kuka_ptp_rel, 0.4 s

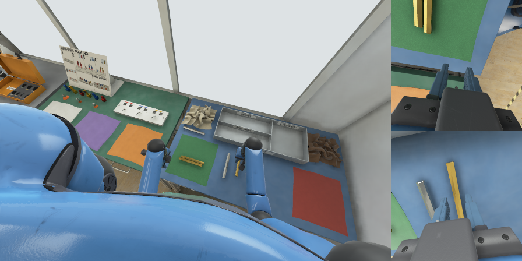R joints -10 3 90 0 -94 10, 452 -148 51, 0 0 -100, 0 -100 0, 32. L joints 13 -20 116 0 -96 -105, 306 267 68, 0 0 -100, -100 3 0, 32. Torso joints 806. Base. Camera 95 19 896, 49 15 -86, 29 -96 0

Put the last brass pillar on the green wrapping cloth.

R: PTP_REL {A1 0.29, A2 0.18, A3 -1.59, A4 0.01, A5 1.37, A6 0.56}
